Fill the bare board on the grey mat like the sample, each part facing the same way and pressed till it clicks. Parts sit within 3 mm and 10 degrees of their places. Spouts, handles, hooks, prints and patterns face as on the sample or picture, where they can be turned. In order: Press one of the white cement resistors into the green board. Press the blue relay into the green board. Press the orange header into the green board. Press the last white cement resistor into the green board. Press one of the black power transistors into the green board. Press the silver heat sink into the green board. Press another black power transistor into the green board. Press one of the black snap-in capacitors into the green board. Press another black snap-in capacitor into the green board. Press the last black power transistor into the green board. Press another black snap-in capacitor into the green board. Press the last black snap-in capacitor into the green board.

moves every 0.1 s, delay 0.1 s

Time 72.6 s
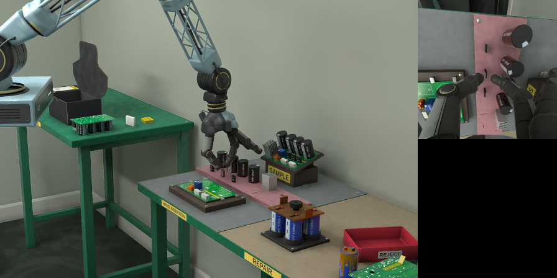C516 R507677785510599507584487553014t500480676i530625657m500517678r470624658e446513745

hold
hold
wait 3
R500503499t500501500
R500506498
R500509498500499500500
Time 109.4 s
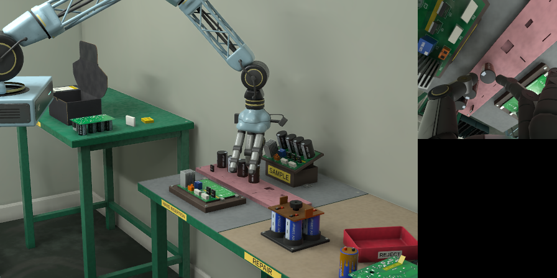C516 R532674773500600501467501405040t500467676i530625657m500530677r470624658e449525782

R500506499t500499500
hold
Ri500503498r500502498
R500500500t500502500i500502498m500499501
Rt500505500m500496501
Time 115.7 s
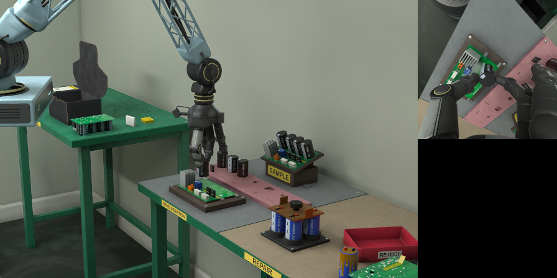C516 R492666762500600501535499594031t500472675i530600675m500526678r470602674e435501732

R497506499500495500500
R499504499
hold
R499500500500500500500
hold
R500500500
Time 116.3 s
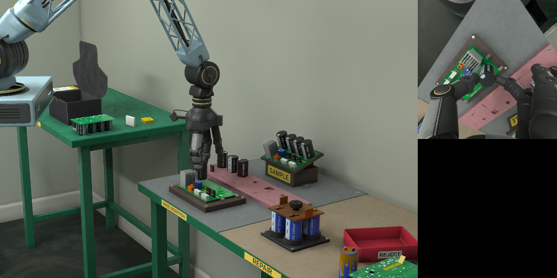C516 R491669761500600501529499596031t500472675i530600675m500526678r470602674e436502731

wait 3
R501500501t500519494i500502499m500471489r500508495
R502501501499499499500t500529488m500458479
R502502501498499499500t500530487i500501499m500456477r500506496
R502502502498500499500t500530487m500455477
R501503501499500499500i500499500r500501499
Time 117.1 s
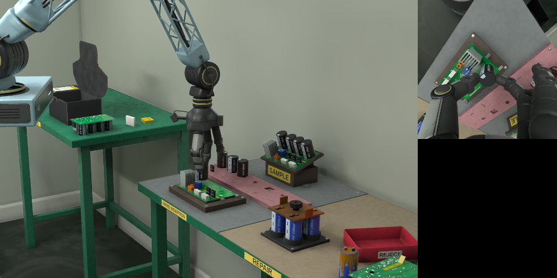C516 R492669762501600499528501596029t500473675i530601674m500526677r470607671e437503733

R500503500i500497501
R500503499
R500503500i500496502
R500504500
R500505500
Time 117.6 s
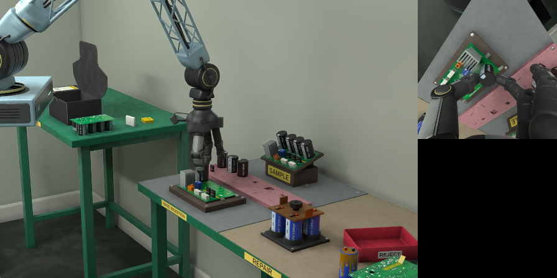C516 R492671762501600499528501596029t500473675i530597676m500526677r470604673e438503734

R500506500
R500507500
R499508500
R499509500
R499510500
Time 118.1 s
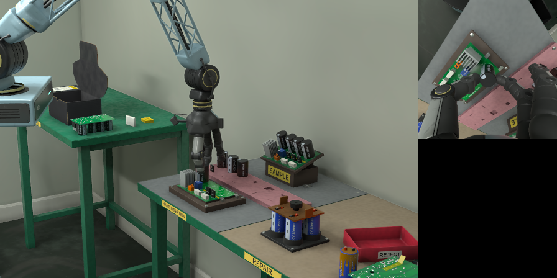C516 R492672762502600499528501596029t500474674i530595676m500526677r470604673e438504734

R499511500
hold
hold
hold
hold
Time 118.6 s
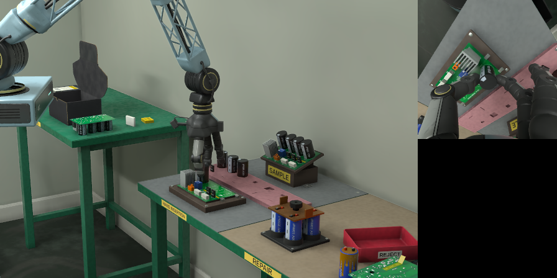C516 R492674762502600499528501596029t500474674i530595676m500526677r470604673e439505735

R500504499
R500505499
hold
hold
R499506499
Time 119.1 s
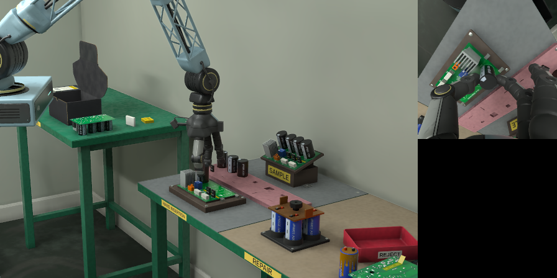C516 R492674762502600499528501596029t500474674i530595676m500526677r470604673e439506735

R499507499
hold
hold
hold
R500502500
R500500500500500500500t500522492i500499500m500464485r500503498
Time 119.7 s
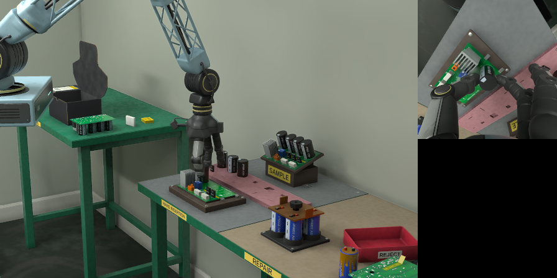C516 R492675762502600499528500596029t500474674i530595676m500526677r470604673e440506735

Rt500508498i500499500m500487497r500501499
Rt500500499i500501500m500500501r500501500
Rt500499500i500501500m500500499
Rm500500499
Rt500499500r500501499
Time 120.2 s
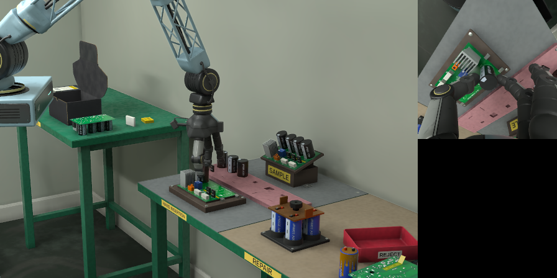C516 R492675762502600499528500596034t500472675i530596676m500529678r470603673e440506735

Rt500497500i500503498m500502500r500502499
Rt500496500m500502500r500503498
Rm500502500r500502499
Ri500509495r500505496
R500498500t500498500i500517490
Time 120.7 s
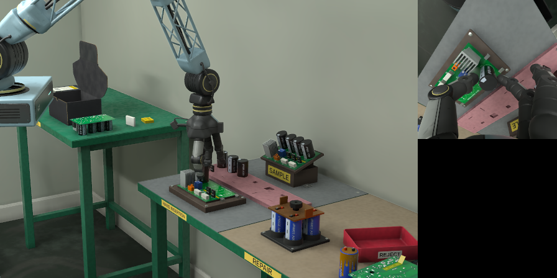C516 R492675762502600499528500596039t500469675i530598675m500531678r470605672e440506735

R500491500t500498501i500519488r500514490
R500483500i500516489r500513491
R499479500i500511492r500510492
R500480500t500501500i500507494m500499500r500511491
R501487501501500500500t500505500m500495500
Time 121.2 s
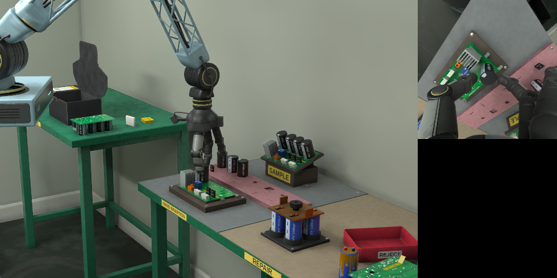C516 R492668762502600499528500596042t500466676i530623659m500531678r470617664e435501734

Rt500508500m500492500
R501500501501500500500t500511500m500489500
R500500501t500508500m500493500
Rt500507498i500502498m500489497r500499500
Rt500501500i500503497m500499500r500501499
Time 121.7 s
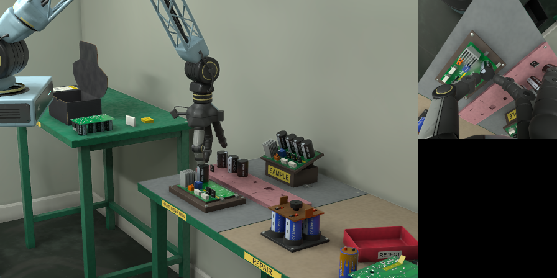C516 R492666763502600500528499596021t500476676i530621660m500521678r470624658e434500732

Rt500502501m500498501
Rt500503501m500498502
hold
Rt500505500m500495500
Rt500505500m500494500
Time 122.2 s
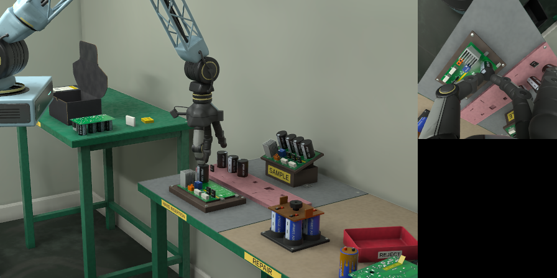C516 R492666763502600500528499596011t500481676i530621661m500515678r470623659e434500732

Rt500505500m500494500
Rt500505500m500494500
Rt500505500m500495500
R500501500t500505500
R500502500t500502499m500495498
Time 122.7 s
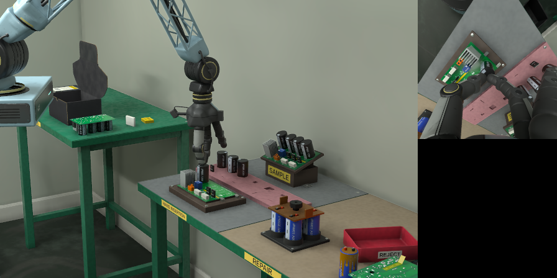C516 R492666763502600500528499596000t500487676i530621661m500508679r470623659e434500732

R500504500t500507497i500498502m500488494r500496503
R500505500t500516492i500496503m500474486r500495504
R500506501t500526486i500495504m500461474r500494505
R501508501t500526485i500492506m500460472r500493505
R501509501t500520490i500490507m500468480r500490507
R500510500t500513493i500489507m500476486r500489507
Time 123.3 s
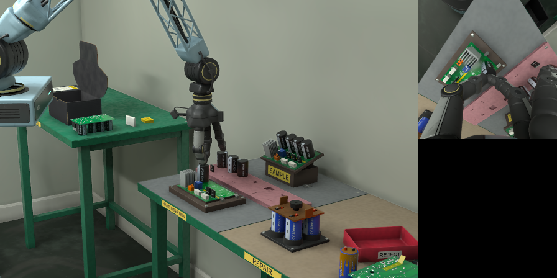C516 R492666762502600500528500596000t500490674i530612667m500506677r470613667e435501733

R500511500t500507496i500491506m500485492r500491505
R500512501t500501499i500493504m500494497r500493504
R500512502t500504498i500502499m500492496r500499500
R500513503t500516493i500509494m500476486r500504497
R500513503t500527486m500463474r500506496
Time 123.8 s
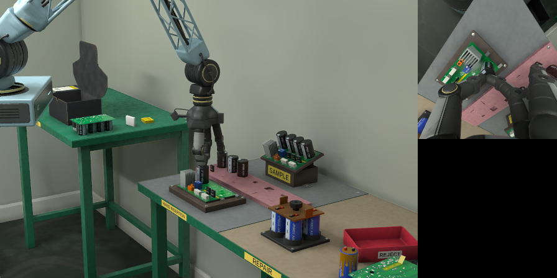C516 R492667762502600499528500596000t500487673i530600675m500505676r470600675e436502733

Rt500529485i500507495m500461472r500501499
R500513503t500529486i500505497r500496502
R500513504m500462473
Ri500504497m500461473r500496502
R500509504t500526488i500504497m500465477r500500499
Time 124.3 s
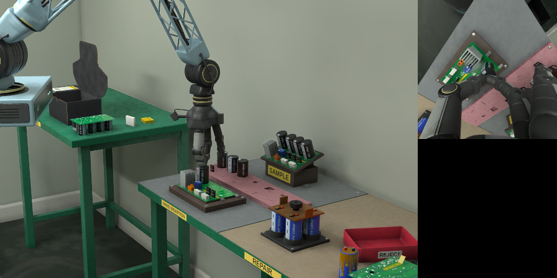C516 R492668762502600499528501596000t500488673i530607671m500504676r470599675e436502734

R500501504t500514496i500507495m500482490r500511493
R500497503t500499501i500511492m500505500r500520487
R500495501t500493502i500511491m500512502r500517489
R500493501501501500500i500509492r500513490
R502492505502503502500i500508493r500509493
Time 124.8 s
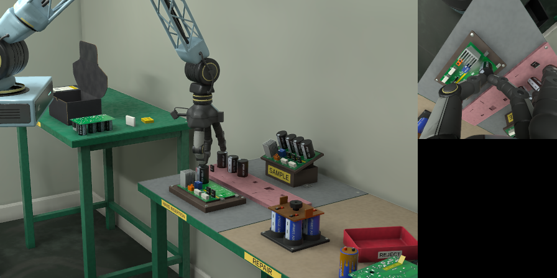C516 R492666763502600500528500596003t500485675i530618663m500512677r470616663e435501733

R504492510502506505500
R506492515503509508500m500502500r500504497
R509491521504513511500t500496501m500504500
R511491526506516513500t500493501m500507500
R512491530508518514500t500490500m500509500
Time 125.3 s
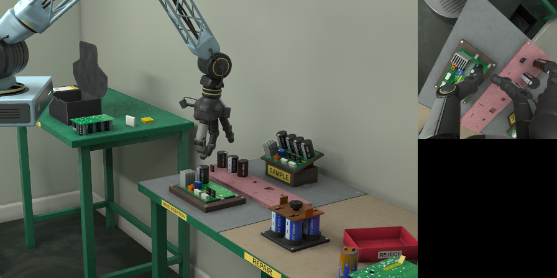C516 R496661772487599507546499589017t500479676i530624657m500519678r470625657e438505729

R512491532510520515500t500489500m500511500
R512492533512521515500t500488500m500511500
R512494532513521514500
R512496531514521513500
R511497532515521512500
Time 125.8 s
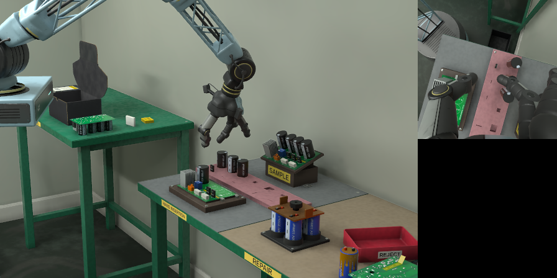C516 R502656789470589535575499566044t500465676i530624657m500533678r470625657e447519723

R510501532516521511500
R509504532517521510500e510535469
R509510530516520508500
R508516527515519506500
R505522522512515504500
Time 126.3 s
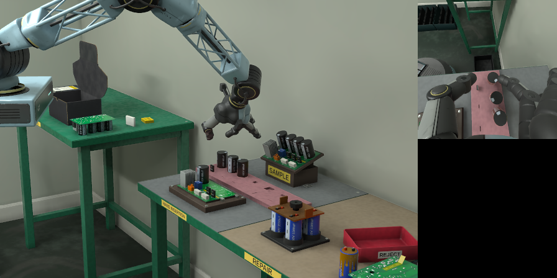C516 R507658806475570566593500536046t500464676i530624657m500533678r470625657e452536710

R503528513509510502500
R501527507
R500524502502502500500
R499516501
R499509499
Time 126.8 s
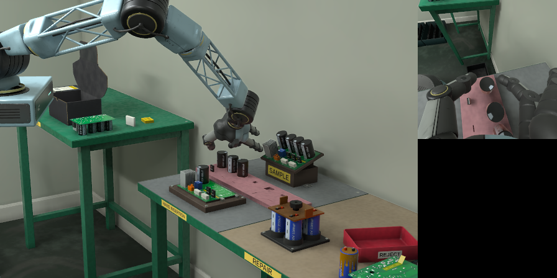C516 R508670810479564574596499527046t500464676i530624657m500533678r470625657e455549705

hold
R500501500
hold
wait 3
R500503499t500502500m500499500
R501506498
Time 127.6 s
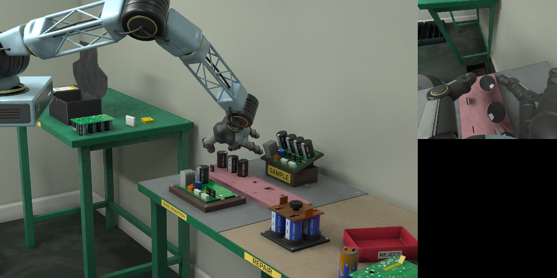C516 R508671810480564574596499527046t500464676i530624657m500533678r470625657e455550705

R502508498
R501508499
R500508499499499500500
R500506499
R500503500500500500500
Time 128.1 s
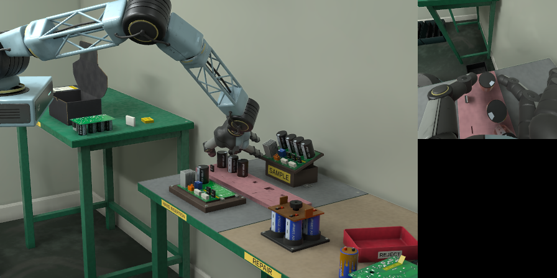C516 R509675809479564574596499528043t500466676i530624657m500532678r470625657e457552706

R500501500
hold
Rt500502500m500498500
Rt500506500m500495500
Rm500495500
Rt500506500m500495500
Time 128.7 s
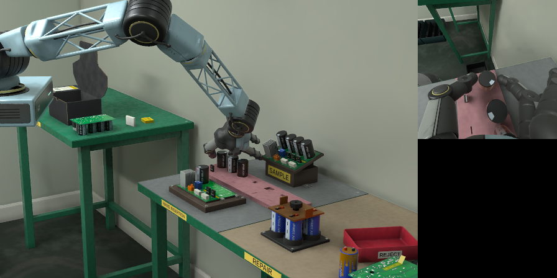C516 R509675809479564574596499528037t500469676i530624657m500529678r470625657e457553706

Rt500501500m500495500
Rt500503499i500499501m500495499r500499501
Rt500508497i500494505m500489496r500494505
Rt500513496i500493506m500483494r500493506
Ri500492506m500483494r500492506
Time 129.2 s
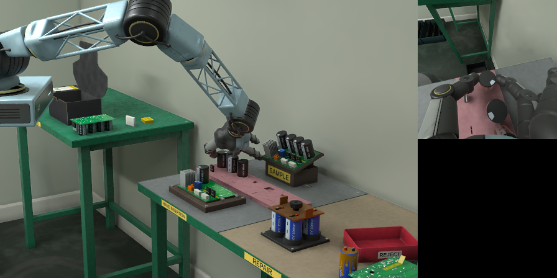C516 R509675809479564574596499528032t500472676i530620661m500526678r470620661e457553706

Rt500513496i500492506m500483494r500492506
Ri500492506r500492506
Ri500492505r500492505
Ri500492505r500492505
Ri500492505r500492505
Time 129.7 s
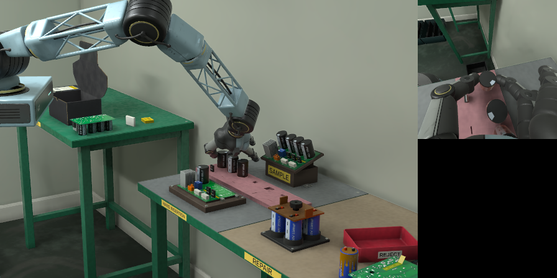C516 R509675809479564574596499528031t500472676i530608669m500526678r470608669e457553706

R500497500i500492505r500492505
R500495500i500492505r500492505
R500492500i500493503r500493504
R500490500
R500486500
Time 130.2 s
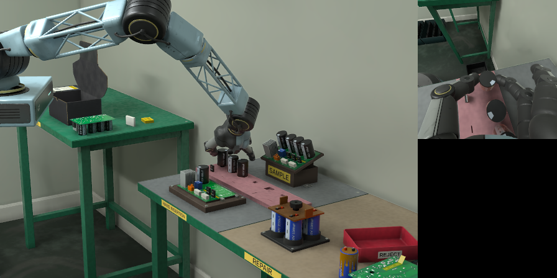C516 R509672809479564574596499528031t500472676i530597675m500526678r470598675e456551706

R500482499500501500500i500498501r500499500
R499476494500504500500
R499472489500508500500
R498473479500516500500r500498500
R497479471500523500500
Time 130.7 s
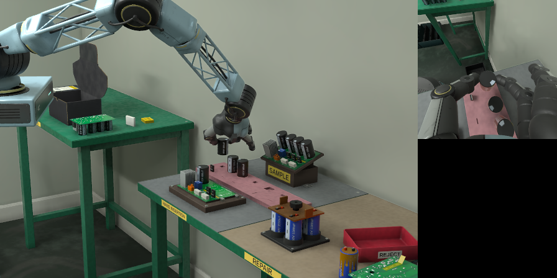C516 R509661805489564576599499515031t500472676i530595676m500526678r470596676e449539699

R496487464501528500500
R496492463501529500500
R496497463500530500500
R496499465500530500500
R496501466501530500500
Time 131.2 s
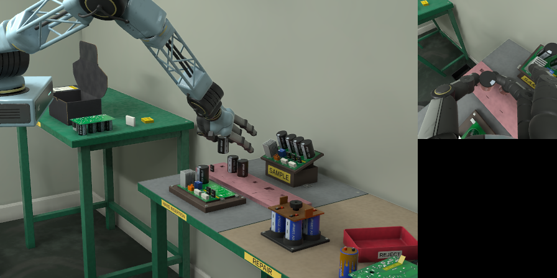C516 R508657786528564571593499464031t500472676i530595676m500526678r470594676e430535674

R497502466501530500500
R497504466500529500500
R497504467500529500500
R498505468500530500500
R499505467500530499500
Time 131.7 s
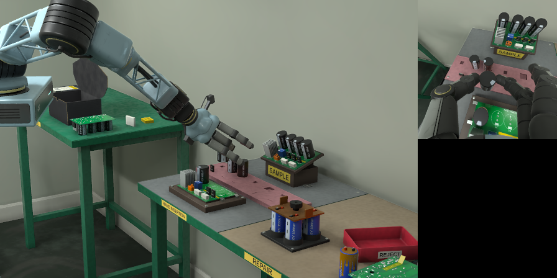C516 R507658767560564547561500421031t500472676i530595676m500526678r470594676e413557649

R499506468499530499500
R500507469499530499500
R500508469500530500500
R501508470500530500500
R502509471499529499500e513531506
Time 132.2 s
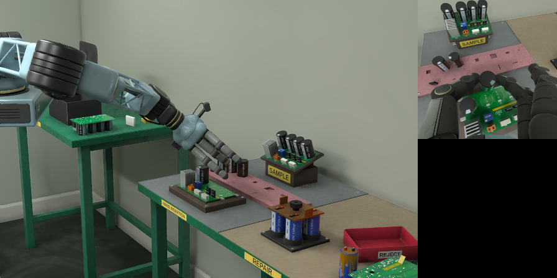C516 R507661748576564510512501401031t500472676i530595676m500526678r470594676e409578643

R502510474499526499500e516528510
R502510477499523500500e515524510
R502509481499519500500
R502510487499514500500
R502511492499510499500
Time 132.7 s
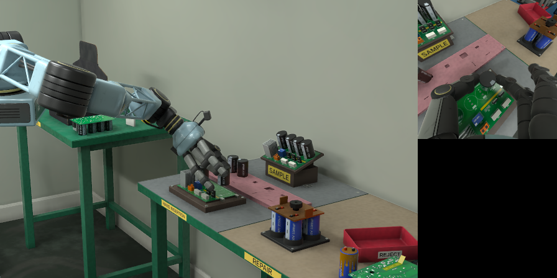C516 R507666736574565481474501403031t500472676i530595676m500526678r470594676e415589646

R501508496
R501505500499502500500
hold
R501501501
hold
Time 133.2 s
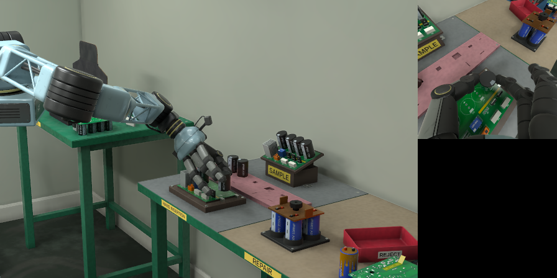C516 R507668735573564477470500405031t500472676i530595676m500526678r470594676e417592648

hold
R500500500
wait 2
R500500499t500519493i500503499m500471488r500503499
R501501498500501499500t500529488m500457479r500504499
R501501498t500531487i500501499m500456477r500502500
Ri500498500m500456477r500499501
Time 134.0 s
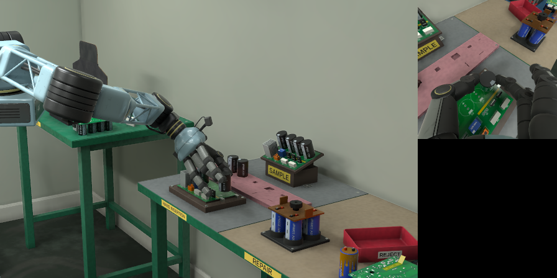C516 R508669734573563476469500405029t500473675i530597675m500526677r470598675e417592648

R500501500t500530487r500497501
R500503500i500499501m500455477
R500504500
R500503500
R500503500
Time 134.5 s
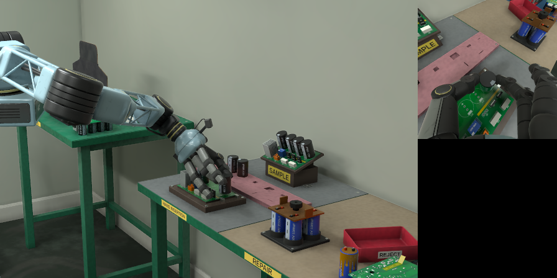C516 R508670734574563476469500405029t500473675i530595676m500526677r470595676e417593648

R500504500
R499505501
R499506501
R500507500
R500509500
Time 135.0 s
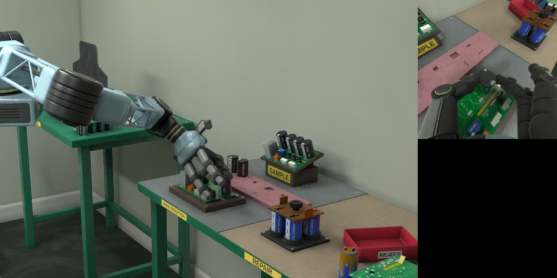C516 R508671734574563476469500405029t500474675i530595676m500526677r470595676e417594648

R499510500e499508500
R499510500500500501500e499509500
R500510500
hold
hold
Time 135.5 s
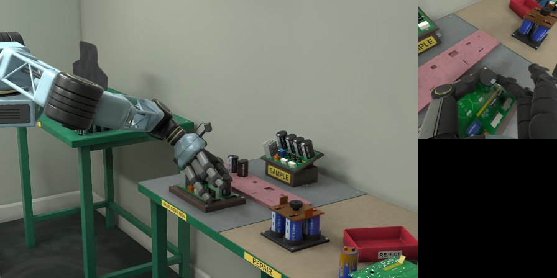C516 R508673734574563476469500405029t500474675i530595676m500526677r470595676e417596648

hold
R500501500
R500500500t500523491m500465485
R500499500t500508498m500487497
Rt500499500m500499500
Rm500500499
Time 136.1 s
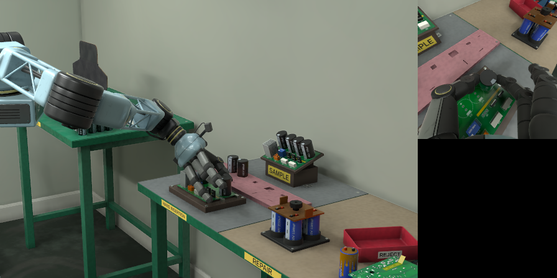C516 R508673734573563476469500405032t500473676i530595676m500527678r470595676e417595648

Rm500500499
Rt500500499
Rt500498500m500501500
Rt500496500m500503500
Rt500496500
Ri500504498r500504498
Rt500498500i500516491r500515492
R500499500i500519489r500520489
Rt500499500i500518488r500519488
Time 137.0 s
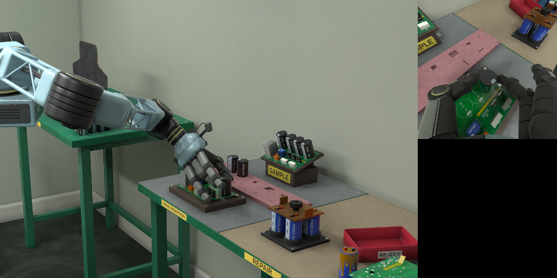C516 R508673734574563476469500405042t500467675i530608670m500532678r470608670e417595648

R500498500i500515489r500514490
R500496500i500511492r500510492
R499491500498498499500
R499486501496496497500i500503498r500504497
R499478503495494496500r500502498
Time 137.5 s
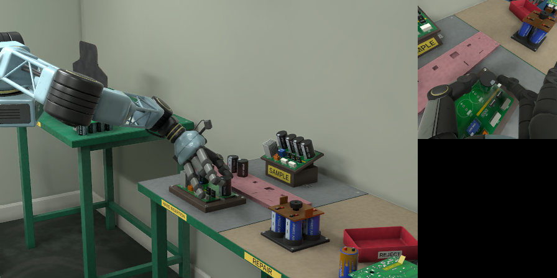C516 R507669734575561476472498404042t500466675i530623659m500532678r470624658e417592648

R498473508495491496500t500501500m500499500r500501499e499478497
R496470519497487498500t500504500m500495500
R495472531500484501500t500508500m500492500
R494478541507488506500t500510500m500489500e503480503
R494486545514495511500m500493500e508495507
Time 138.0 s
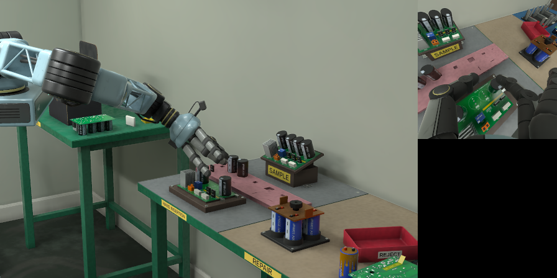C516 R505656747579561492492497400029t500473675i530624657m500525678r470624657e417579648

R495492544518504515500t500507498i500498502m500489496r500498502e516504512
R496495541518510517500t500500501i500501500m500499500r500501500
R496498539517515518500t500502501m500498501
R496501537516517518500t500503499i500499500m500496499r500499500e529518526
R497503535513520517500t500517494i500496503m500476490r500496503e532519531
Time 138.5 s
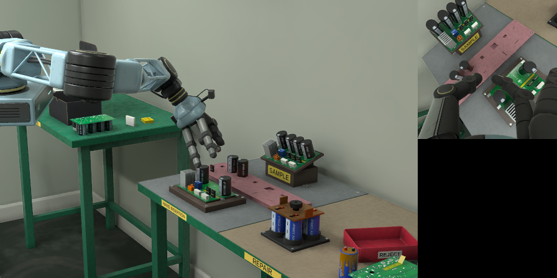C516 R503654768558582502471523407017t500478676i530624658m500518677r470623658e429584657

R498504534509522516500t500502500i500501499m500500501r500501499e535517536
R498506535505523516500t500505499i500503497m500494499r500503497e539512545
R497508535501524515500t500495503i500503497m500511505r500503497e540508550
R497512534496524512500i500505496r500505496e541504558
R498513533492523509500i500503497r500503497e539502563
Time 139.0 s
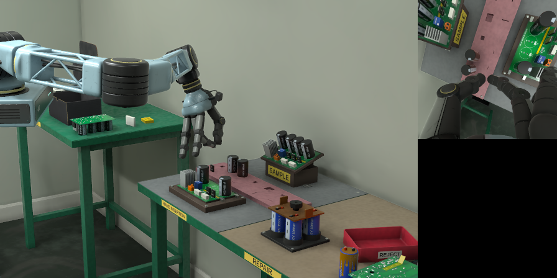C516 R501658784535594493433519428006t500483675i530618663m500512676r470618663e444590675

R498517530488520506500e536501568
R497522527484517503500i500505496r500505496
R497526521484511500500i500505496r500509492e525490562
R499527514486505499500r500508493e519478554
R500523505490501499500i500505496r500504496
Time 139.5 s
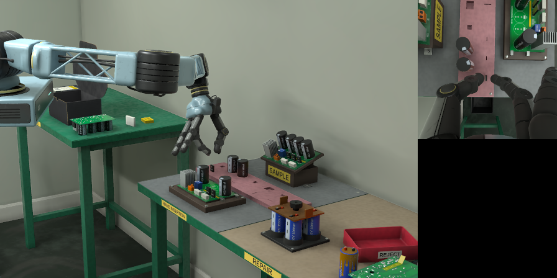C516 R499670798521590461414498450013t500481676i530622660m500517678r470624658e464586714

R500519502494499500500r500501499
R500514500497499501500i500502498
R500507499i500502498r500503497
Rr500503498
R500500500
